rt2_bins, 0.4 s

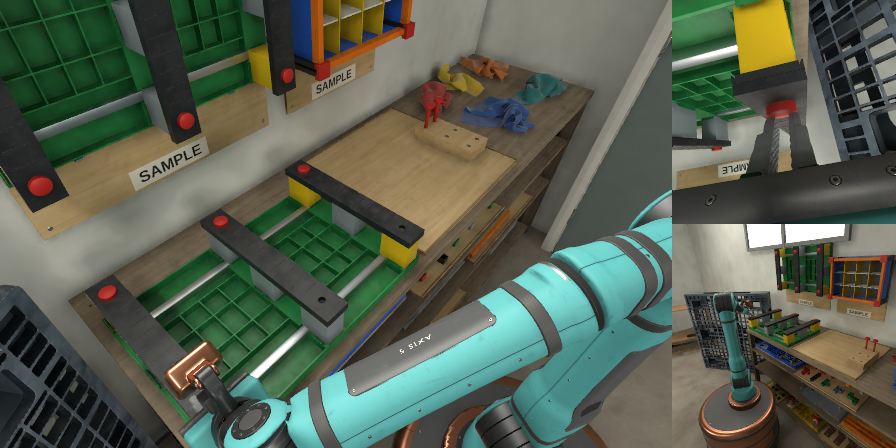R 422 476 148, 78 9 -62, -11 99 0, 13. Camera 88 510 788, 53 -48 -70, -67 -74 1

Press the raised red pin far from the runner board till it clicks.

0 128 127 121 129 129 128 226
